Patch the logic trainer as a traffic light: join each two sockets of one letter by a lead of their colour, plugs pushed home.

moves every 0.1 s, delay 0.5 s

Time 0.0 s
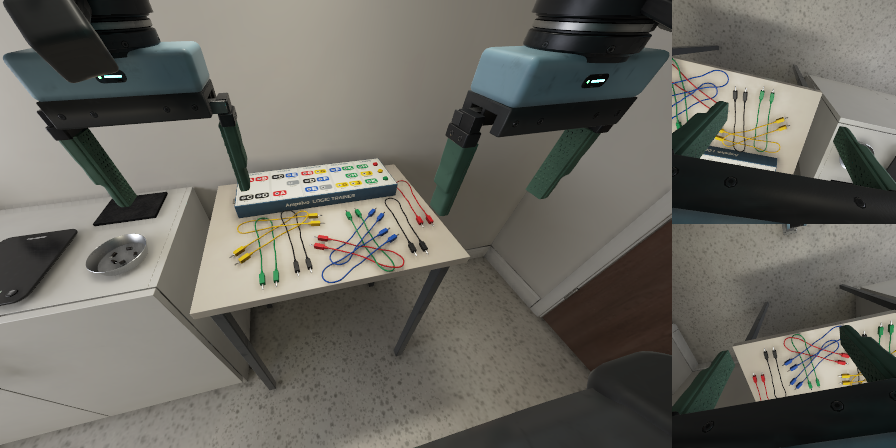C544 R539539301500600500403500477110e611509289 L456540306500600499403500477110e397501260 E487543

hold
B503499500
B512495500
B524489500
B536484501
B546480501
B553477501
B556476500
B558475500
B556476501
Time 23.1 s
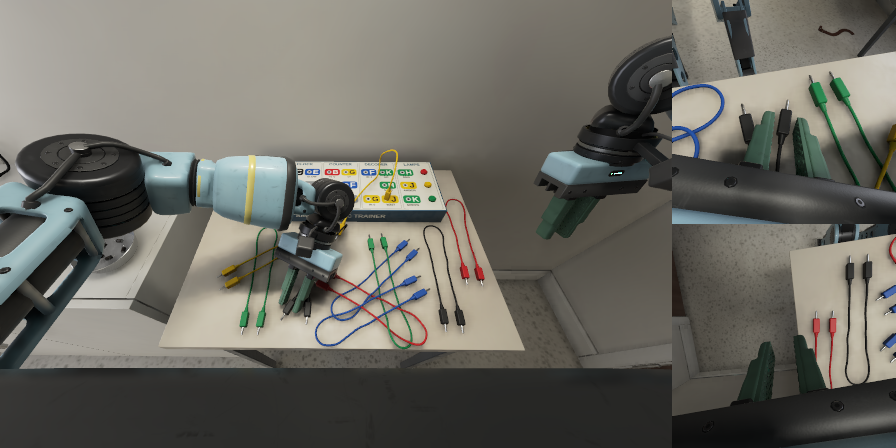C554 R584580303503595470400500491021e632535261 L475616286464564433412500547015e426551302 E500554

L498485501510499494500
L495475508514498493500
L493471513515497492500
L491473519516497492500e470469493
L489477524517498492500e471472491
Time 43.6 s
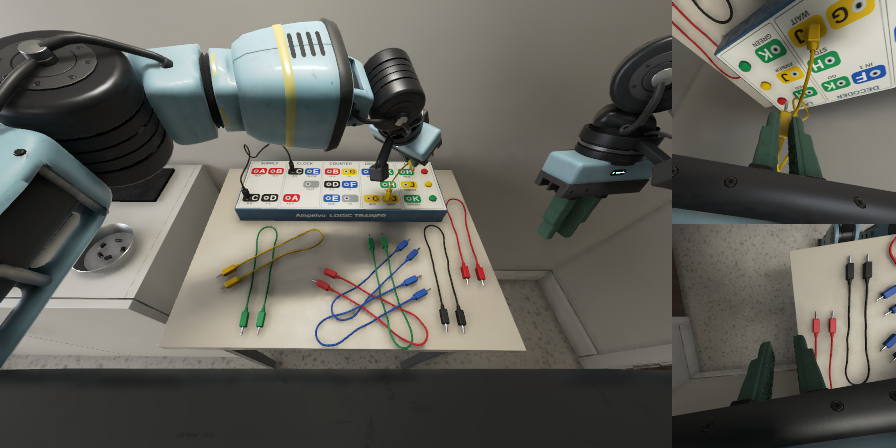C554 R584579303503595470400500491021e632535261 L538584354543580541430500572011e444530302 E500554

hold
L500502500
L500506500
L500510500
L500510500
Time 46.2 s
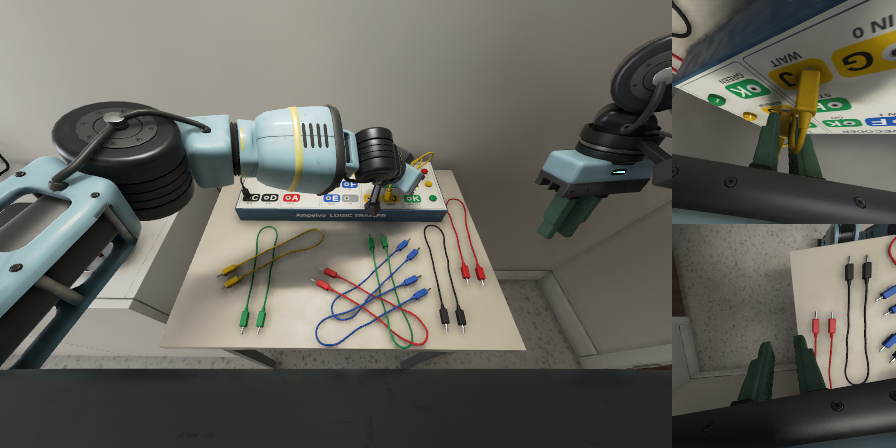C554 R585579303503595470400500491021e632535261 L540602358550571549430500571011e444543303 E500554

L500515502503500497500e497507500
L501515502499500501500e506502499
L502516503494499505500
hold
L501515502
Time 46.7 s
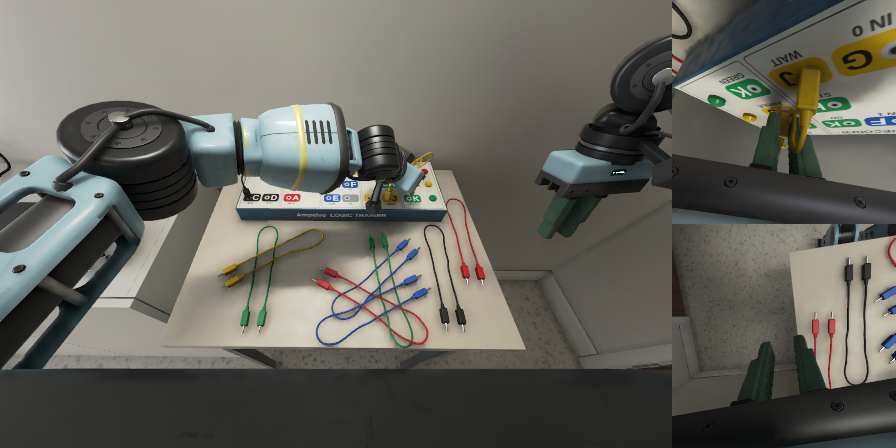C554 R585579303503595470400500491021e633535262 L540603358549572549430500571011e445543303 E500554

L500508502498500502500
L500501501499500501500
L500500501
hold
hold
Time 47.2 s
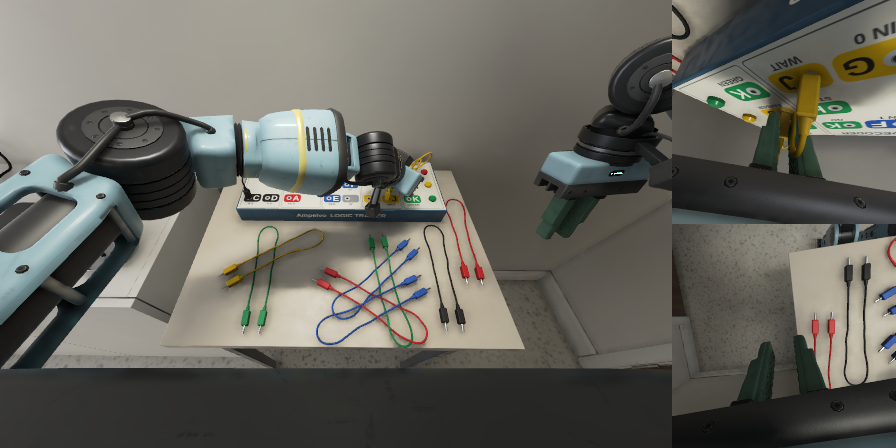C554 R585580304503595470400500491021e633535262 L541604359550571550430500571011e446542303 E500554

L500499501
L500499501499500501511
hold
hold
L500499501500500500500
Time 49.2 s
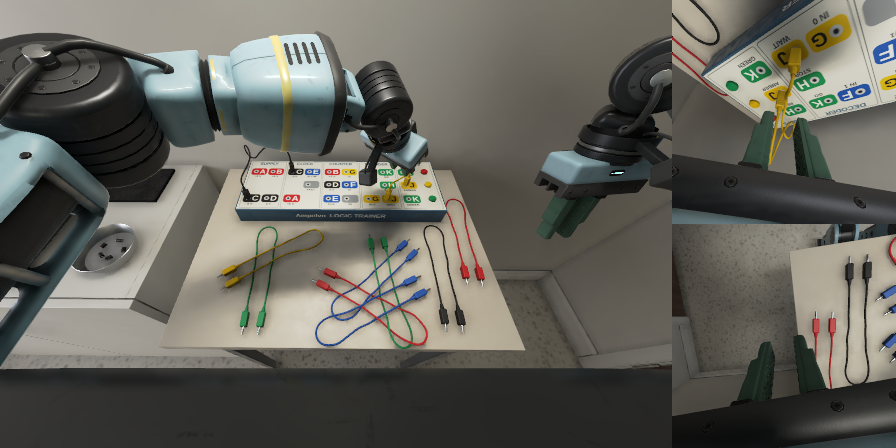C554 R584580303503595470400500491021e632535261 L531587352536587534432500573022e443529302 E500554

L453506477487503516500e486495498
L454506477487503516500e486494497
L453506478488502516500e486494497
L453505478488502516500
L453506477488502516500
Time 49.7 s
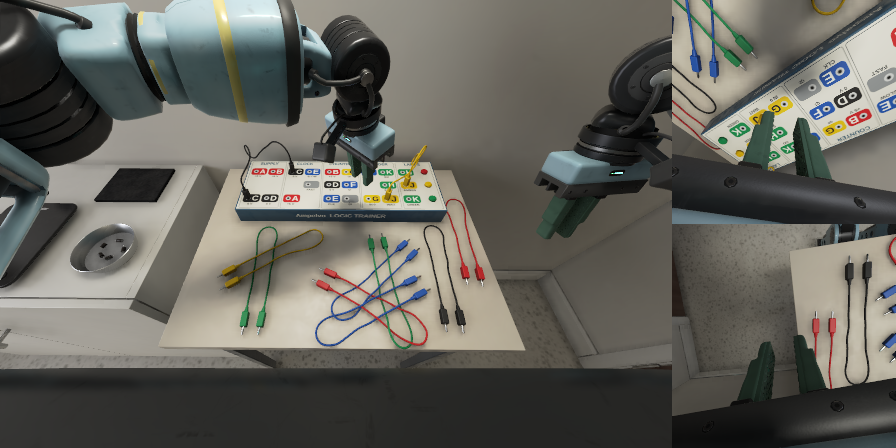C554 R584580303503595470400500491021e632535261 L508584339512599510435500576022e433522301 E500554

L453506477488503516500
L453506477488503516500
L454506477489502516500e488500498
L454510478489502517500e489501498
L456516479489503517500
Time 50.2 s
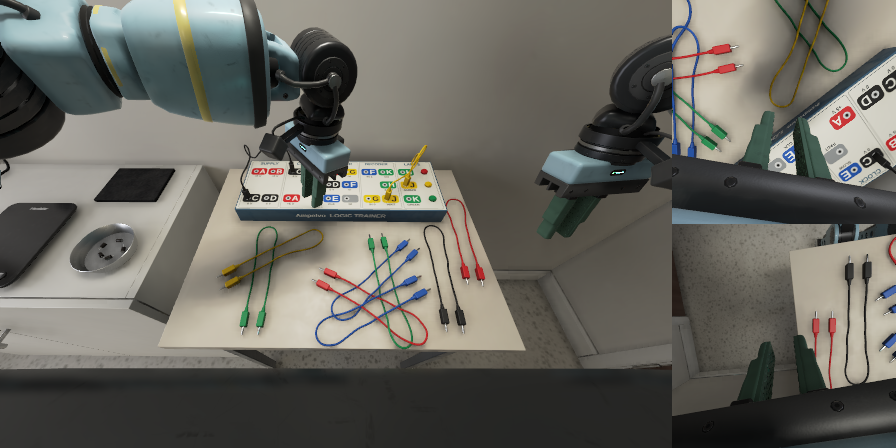C554 R584580303503595470400500491021e632535261 L483586326484598488439500579022e425519300 E500554

L463527482489503516500
L471535485489502516500
L482537490491502514500
L491533495494502511500e519525507
L496520498497501506500e513514504
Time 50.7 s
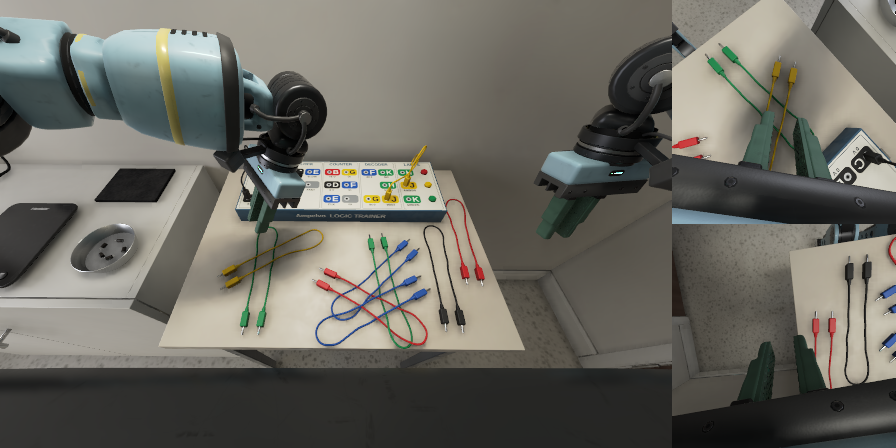C554 R584580304503595470400500491021e632535261 L458591314455584470443500582022e417520299 E500554

hold
L500500500
hold
L499502499
L493510496500499500500
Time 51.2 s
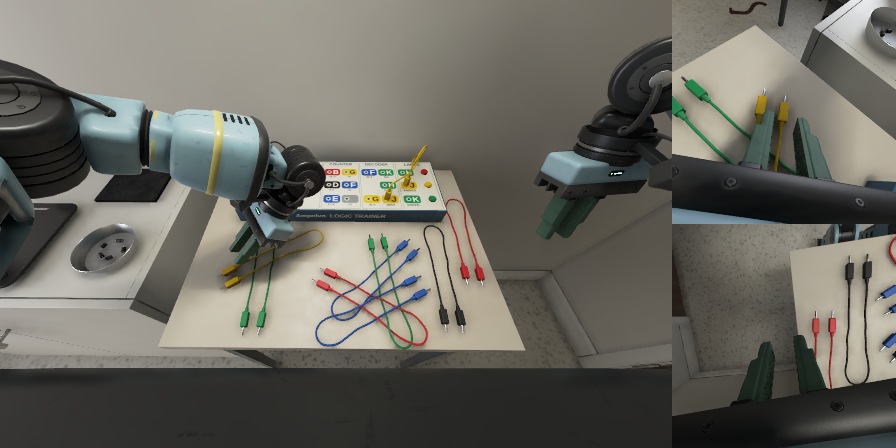C554 R584580303503595470400500491021e632535261 L447608308435564460447500585022e421533302 E500554

L487518493499498500500
L486519492
L489515493
L494508496
hold
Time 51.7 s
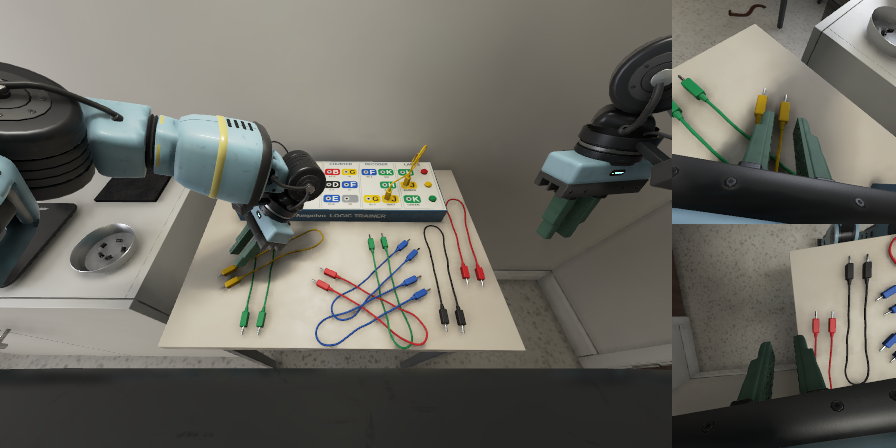C554 R584580303503595470400500491021e632535261 L446609308435564459447500585022e422534302 E500554

L498503499500500500478
hold
hold
hold
hold
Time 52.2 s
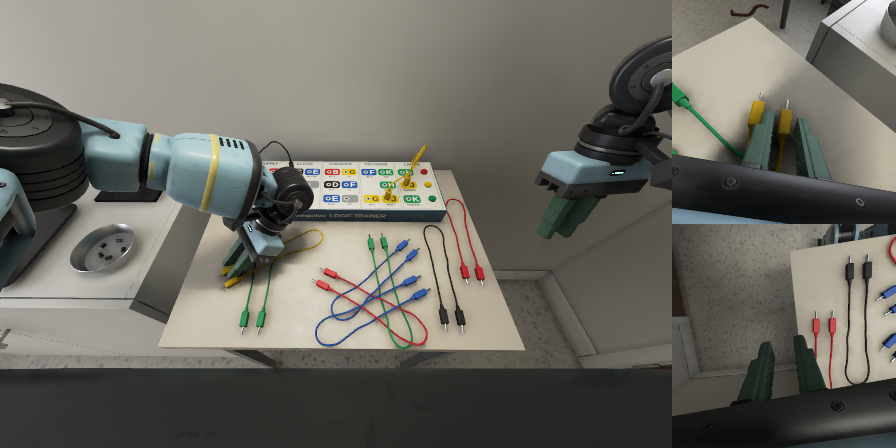C554 R584580303503595470400500491021e632535261 L441615305436564458445500584022e417538302 E500554

hold
L501490499502499497500
L505477499503498495500
L515464498505497493500e491471495
L525459495505497492500e497470496
L535459493506496492500e503473496
L541464492506495492500e510478498
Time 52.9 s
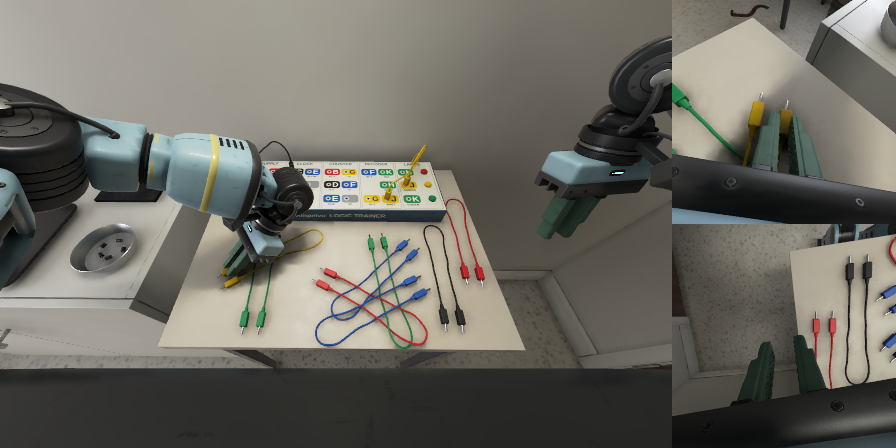C554 R584580303503595470400500491021e632535261 L441615305436564458445500584011e417538302 E500554

L544470491506495491500e514482499
L547472491507495491500e517483499
L548473491507495491500e520484499
L548473491507495491500e521483498
L547473491507495492500e522483497
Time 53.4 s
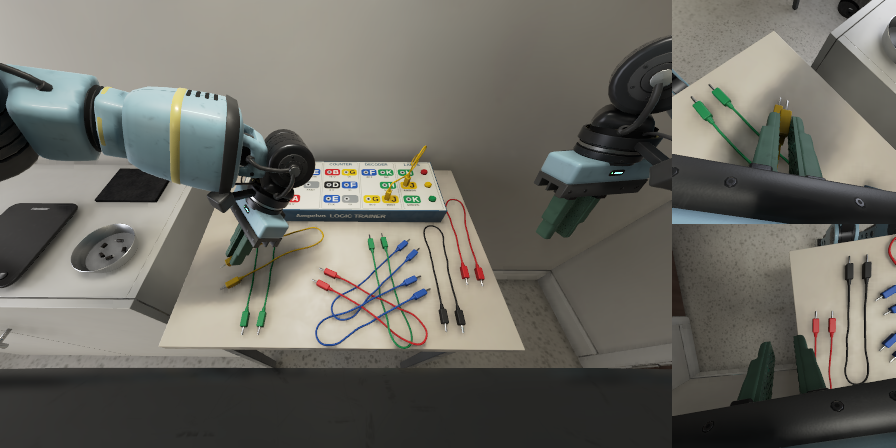C554 R584580304503595470400500491021e632535261 L451598303447575461441500581011e414525299 E500554

L547474491507496492500e524483496
L548474491507496492500e525483495
L547474491507495492500e524484494
L547474490508495492500e526483492
L548473491508495492500e527482490
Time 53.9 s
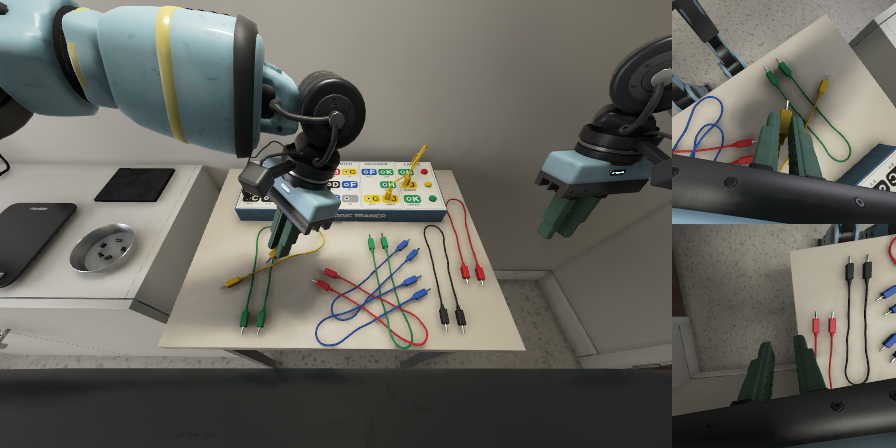C554 R584579303503595470400500491021e632535261 L477582298463587468434500575011e424515298 E500554

L548473491508496492500e529482488
L548474491508496492500e529484487
L548475493508495492500e531486486
L546477500509495492500e530488485
L532488518509495493500e518494491
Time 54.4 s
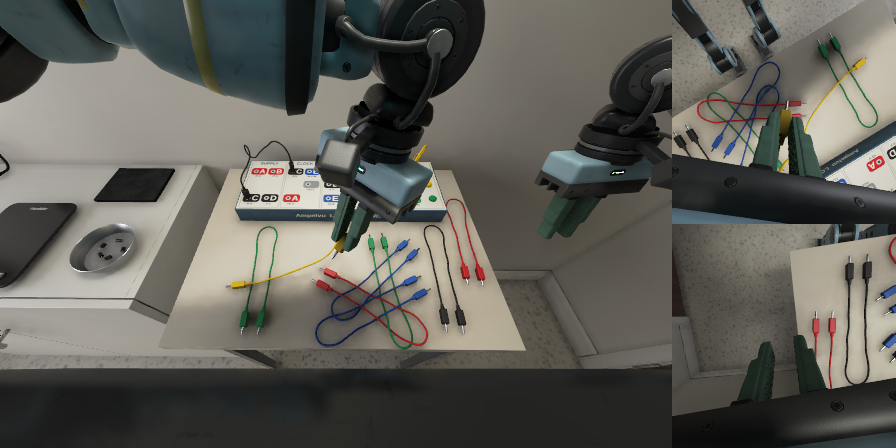C554 R584580303503595470400500491021e632535261 L502567293479595479428500569011e438505295 E500554

L515501537510494493500
L497513548510494492500
L485520549510494492500
L480522549510494493500
L480522547511494494500e475506508
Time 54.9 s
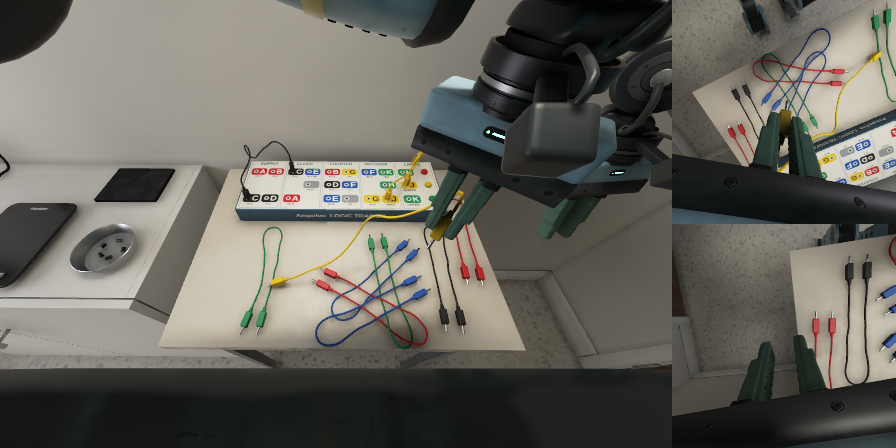C554 R584580303503595470400500491021e632535261 L528553290494600493422500562011e455497288 E500554

L480522548511493494500e477505506
L480522548511493494500
L480522547511494494500
L480522547511494495500
L480522548511493495500
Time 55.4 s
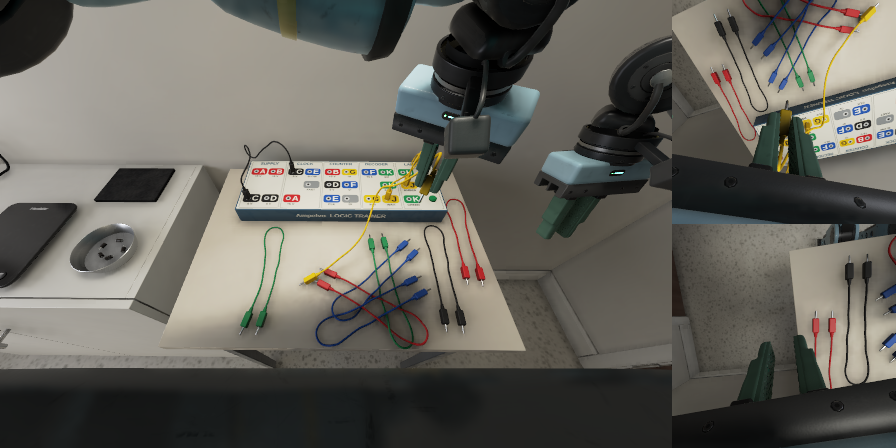C554 R585580303503595470400500491021e632535261 L527560313507599511415500553011e448501291 E500554

L481522548512493495500
L481522547512493495500e492512505
L481524546512494496500
L483528543512494496500
L485533536511494496500
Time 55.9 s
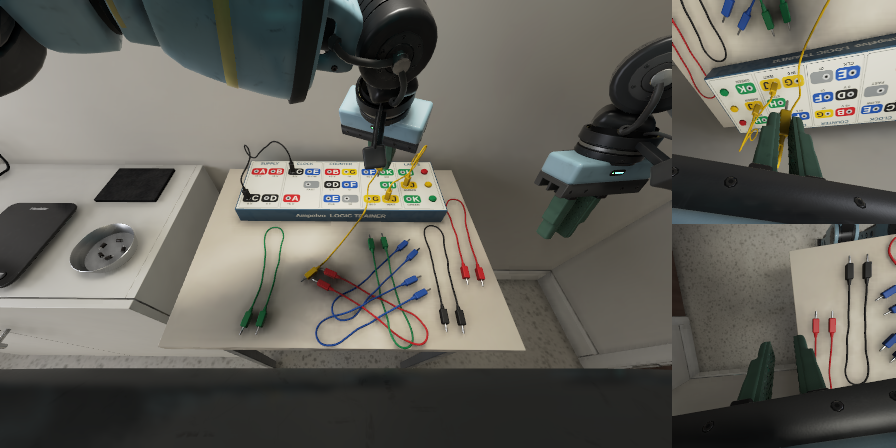C554 R585580303503595470400500491021e632535261 L516572339515593532409500542011e437506295 E500554

L491532522508496497500
L497528509506497498500
L500516502
hold
hold
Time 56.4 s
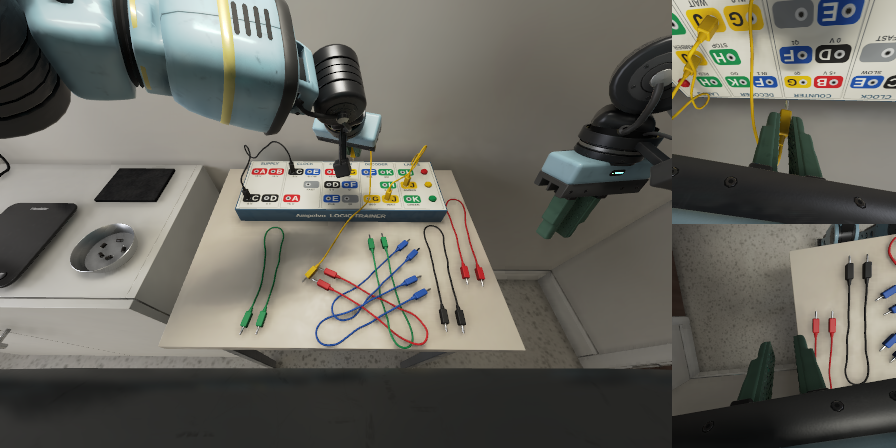C554 R585580303503595470400500491021e632535261 L506586364517583553405500531011e433515299 E500554

hold
L500505500
L500509500
L500510500
L500507500
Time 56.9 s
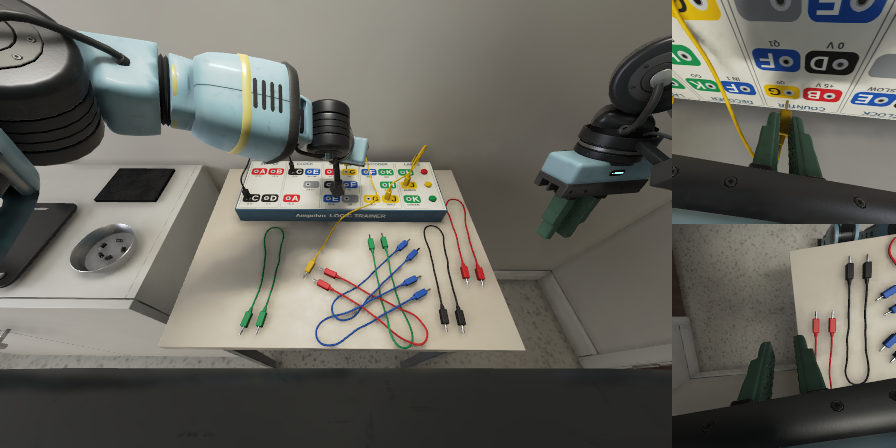C554 R584580303503595470400500491021e632535261 L504597370517577562404500527011e434522301 E500554

L500504500
hold
hold
L500507500
L500512500
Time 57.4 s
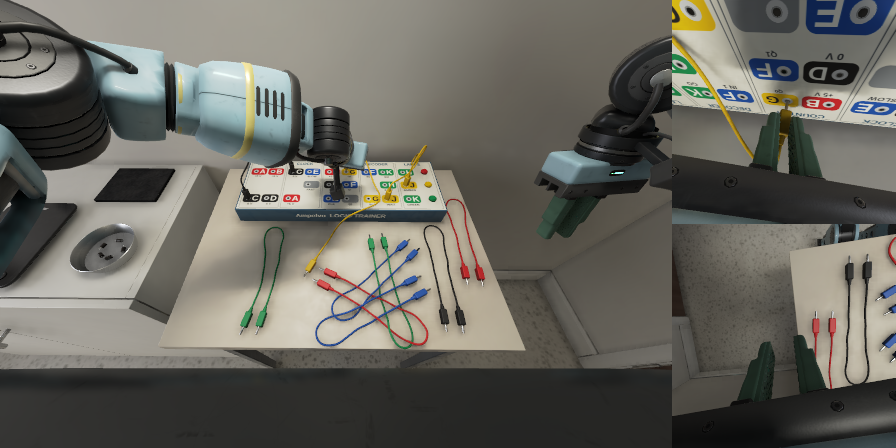C554 R584580303503595470400500491021e632535261 L504600370517577561404500527011e434524301 E500554

L500515501499500500500
L500516501498500501500
L500516501
L500511501
L500505500499500500500
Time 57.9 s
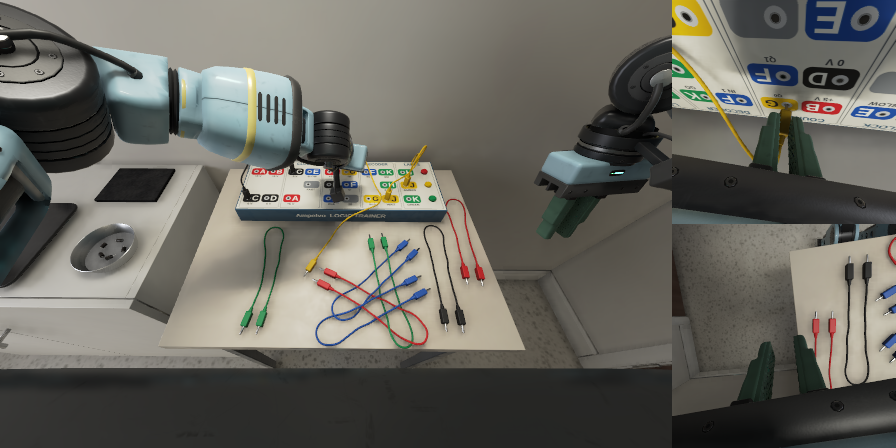C554 R584580303503595470400500491021e632535261 L504601370517577562404500526011e434525302 E500554

L500499500
L500498500
L500498500500500500500
hold
hold
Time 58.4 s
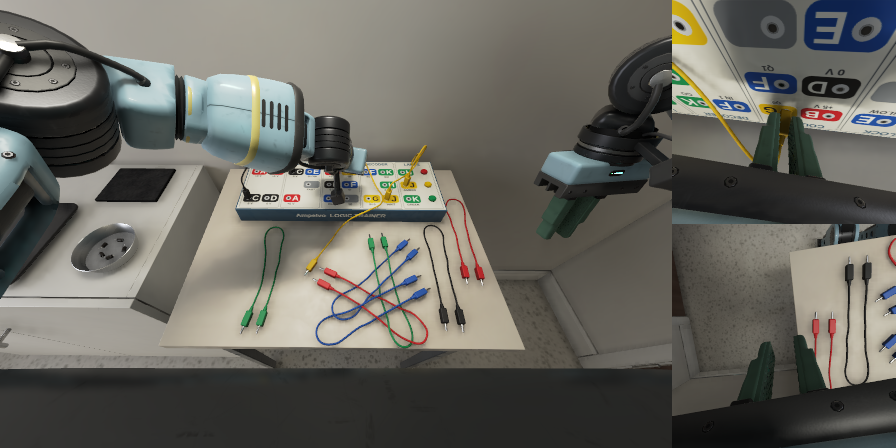C554 R585580304503595470400500491021e632535262 L504603371517577562404500526011e435526302 E500554

L500498500501500500511
hold
hold
hold
R497501500 L499498498499500500500
R483503502498503500500 L497486491495500501500
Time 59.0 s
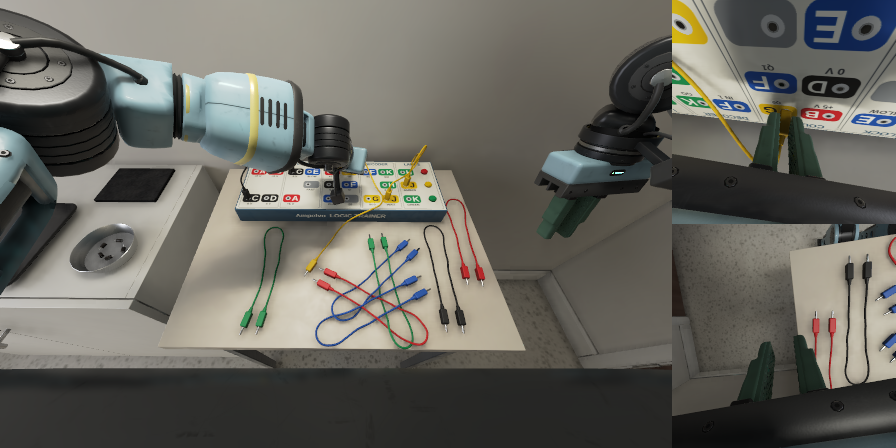C554 R584580303503595470400500491021e632535261 L504603370517577561404500526011e435526302 E500554

R466506505495507500500 L494471483492500502500
R453509507494509500500 L486464476489499503500e486468491
R447510508493510500500e472500535 L478465470487498504500
R446510507493510500500e467501536 L468472467486498504500
R445510507493510501500e466503533 L459481466486498503500
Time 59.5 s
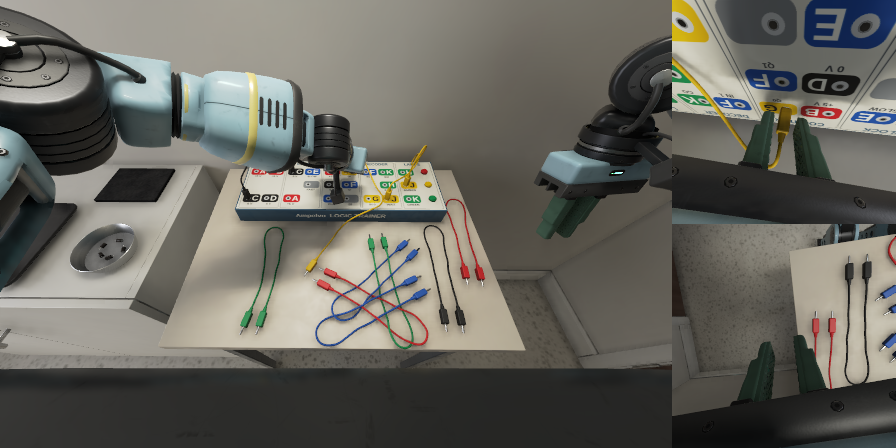C554 R584580303503595470400500491021e632535261 L503602370517577562404500526022e434525302 E500554

R444511508493511501500 L454490467486497503500
R444511508493511501500 L452497467486497504500
R445511507493511502500 L451499468485498504500
R446510507493511503500e465510521 L450499468485498503500
R445510507493510503500e462509520 L450499468486497503500
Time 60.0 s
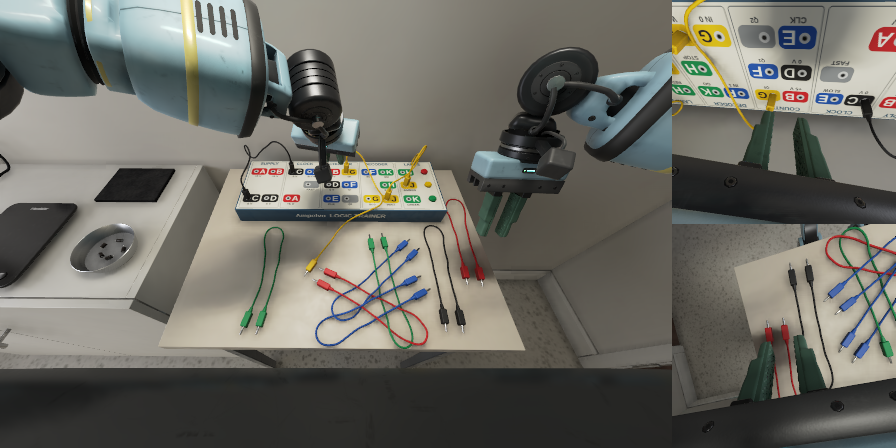C554 R560584307498591459400501507021e619536278 L494585357511588545403500524022e424511297 E500554

R445510508494510503500e462511517 L450499467486497503500
R445511508494511503500e461513514 L451498468485498503500e462510481
R445512507493511503500e461515511 L451499468485498503500e463514481
R446516505493511503500e462518509 L450500468485497503500e466511479
R450521502494510504500e466520505 L450500468485497503500e467514477
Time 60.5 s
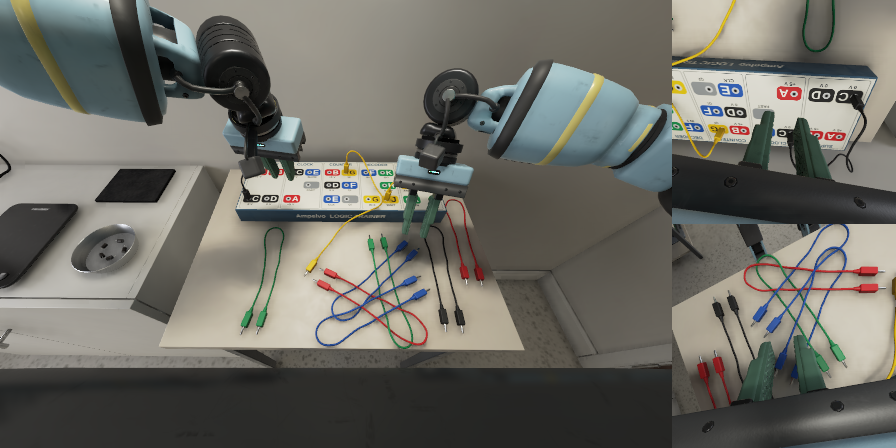C554 R530590311486584448404500527021e599541293 L468582339505598522402500520022e402507289 E500554

R464527498495509504500 L450499467485498503500e467520476
R480529495497507503500 L451499468486498502500e472515475
R492519495 L457499472487498502500e477510476
R498505498500501501500 L466499478490498502500
L480501487494498502500
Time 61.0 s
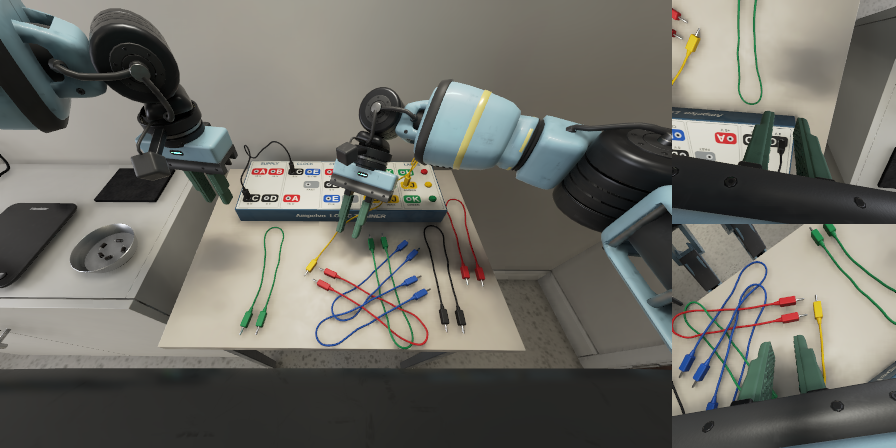C554 R500596314471575441411501545021e577548301 L442581322500600496401501515022e382511278 E500554

L493501496
hold
L500500500
R500501499500500500494
R496507494500499500500
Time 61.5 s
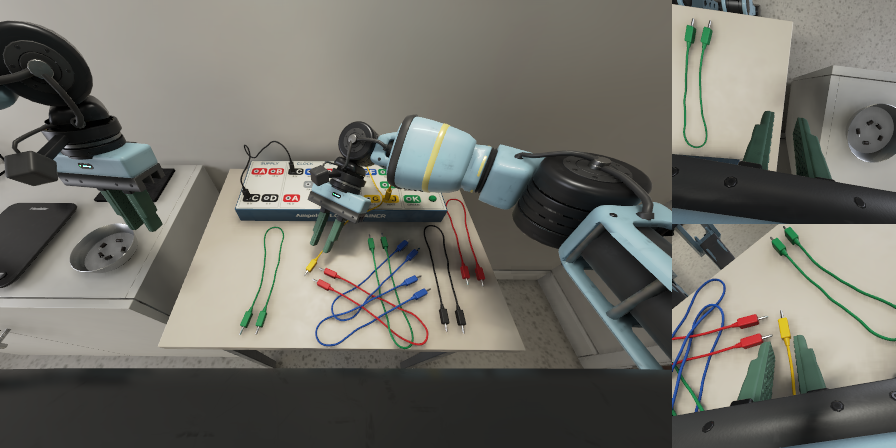C554 R488606313462571440416500554021e571556301 L419579306498596473401501511022e368519265 E500554

R492514488500498500500
R491516486500498500500
R492515487500498499500
R494512490
R495510492
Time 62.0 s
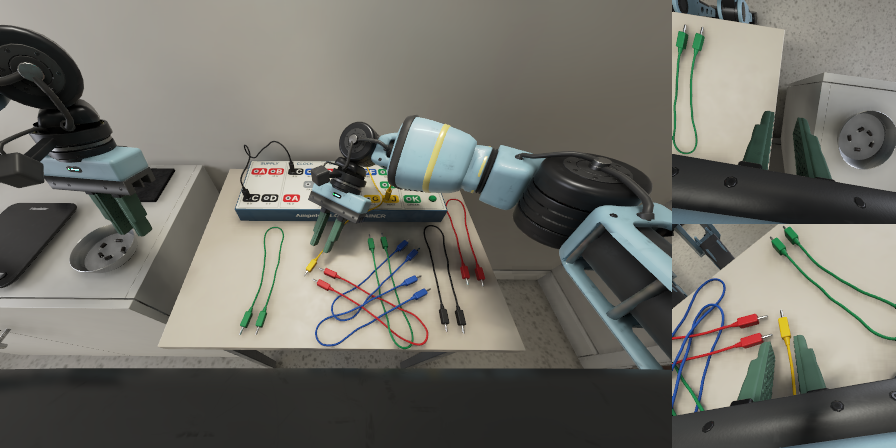C554 R489606313461570440416500554019e571556301 L417580305497596471401500511022e367519264 E500554

R497507495
hold
hold
R498504497
R498502498499500500485
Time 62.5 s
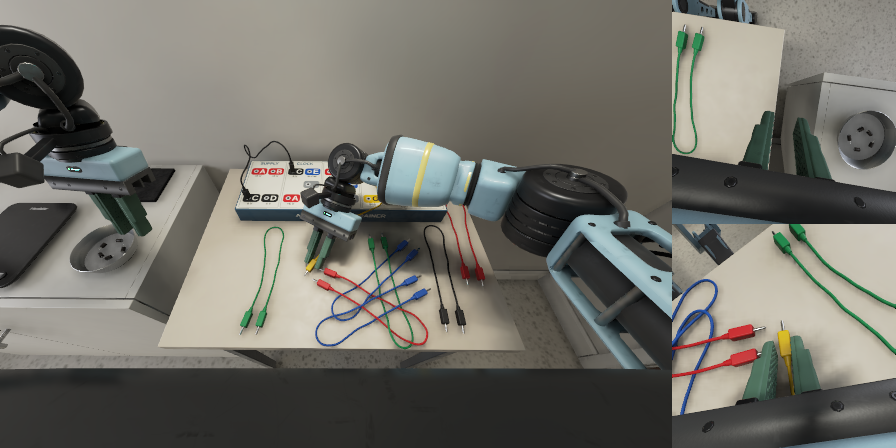C554 R485613307464571439414501551015e568560300 L417580305497596471401500511022e367519264 E500554

hold
hold
hold
hold
hold
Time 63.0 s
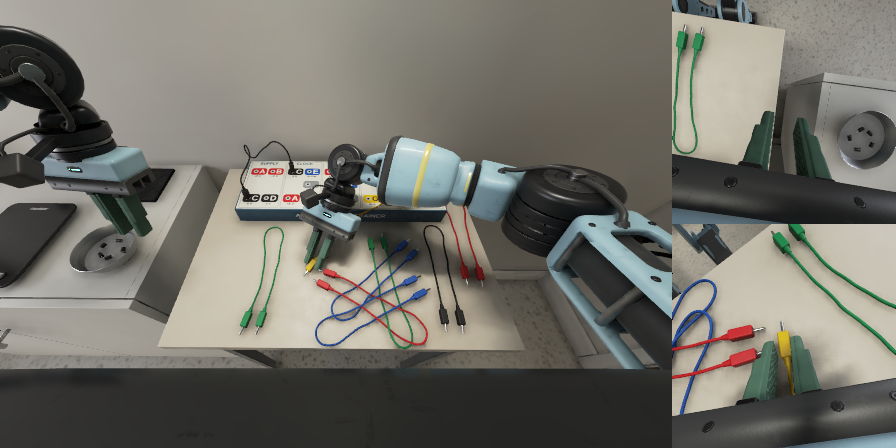C554 R484613307464571439414500552015e569560300 L417580305497596471401500511022e367519264 E500554

R501492500505499497500
R502483502511498494500
R504476507514496492500
R507475509515494491500
R509476512516493491500
R511478514516493492500
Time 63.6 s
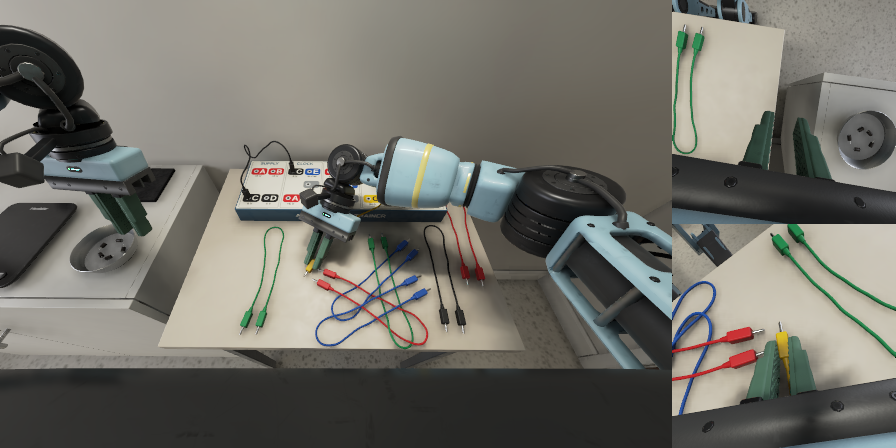C554 R484613307464571440414500552011e568560300 L417580305497596471401500511022e367519264 E500554

R513481516516493493500e500468500
R515484517517493493500
R516486519517493493500
R516488519517494493500
R517489520517494494500
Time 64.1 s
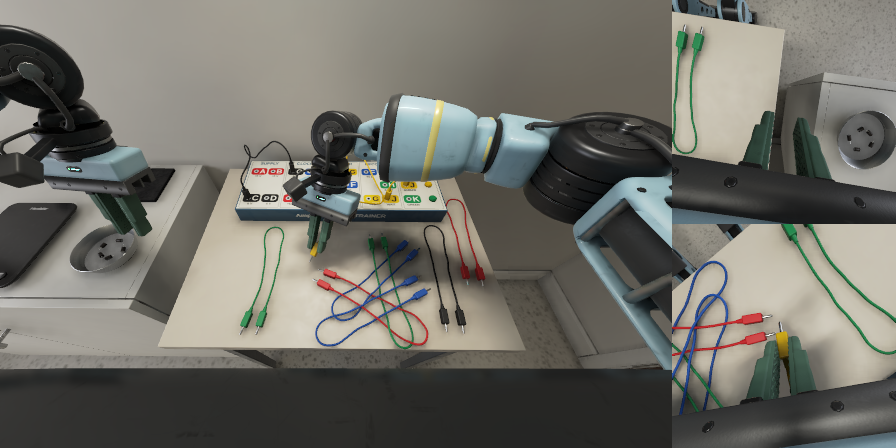C554 R488601311481590460410500543011e568545302 L417580305497596471401500511022e367519264 E500554

R517490521517493494500
R517491521517493495500
R516491520518493495500
R517491520518493496500
R517491520518493496500
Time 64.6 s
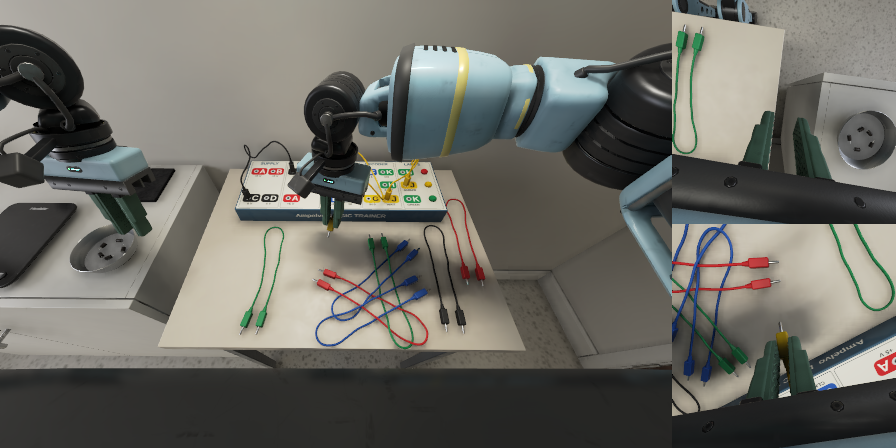C554 R496594320496599489405500532011e570530301 L417580305497596471401500511022e367519264 E500554

R517492520518494497500
R517493520518494497500
R518495521518493497500
R517498521518493498500
R516505519518493499500e514501496
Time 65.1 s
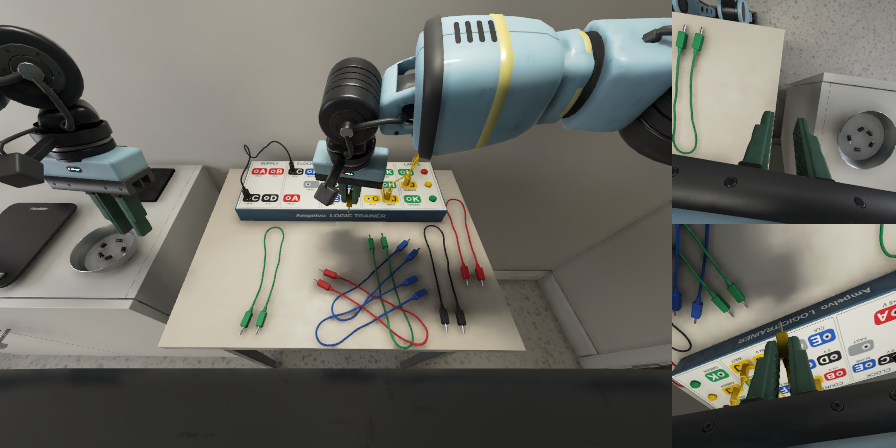C554 R505589332504597522402500519011e575521299 L417580305497596471401500511022e367519264 E500554

R513513515517494499500
R508519509515495499500
R503521503512497499500
R500514500
R500505500502500500500
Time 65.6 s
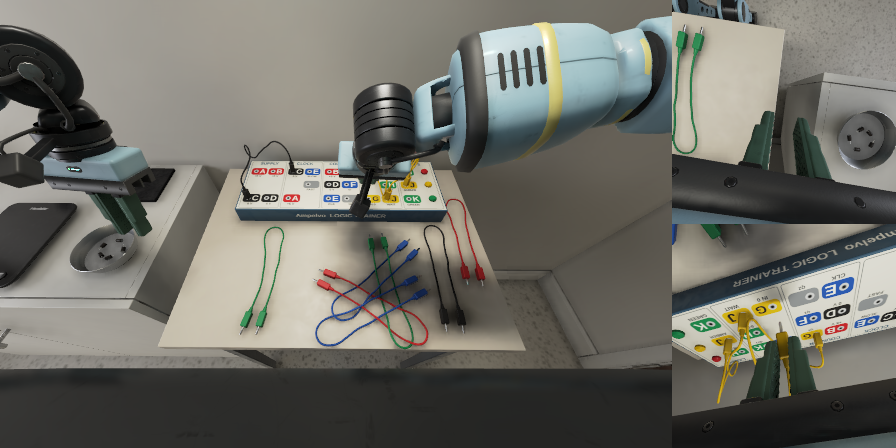C554 R514587343504584554400500507011e583518296 L417580305497596471401500511022e367519264 E500554

hold
hold
R498504498
R497507496
R497508497
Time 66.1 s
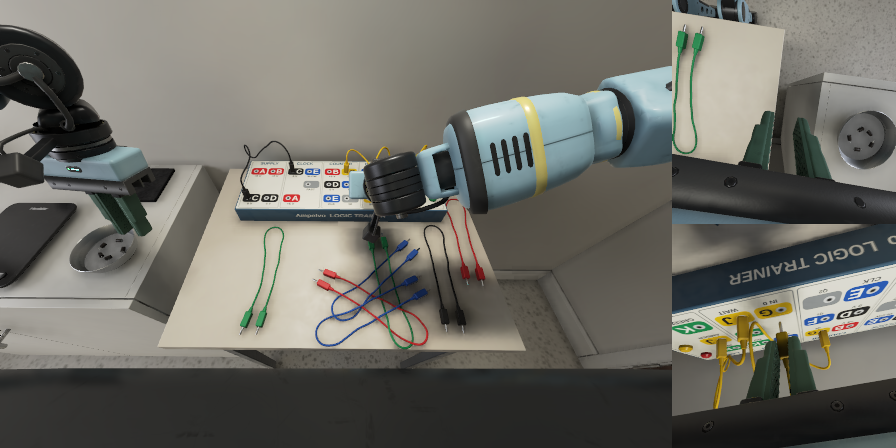C554 R517595346501571570400500501011e586523297 L417580305497596471401500511022e367519264 E500554

R499507499
R500506500
R500505500
R500504500
hold
hold
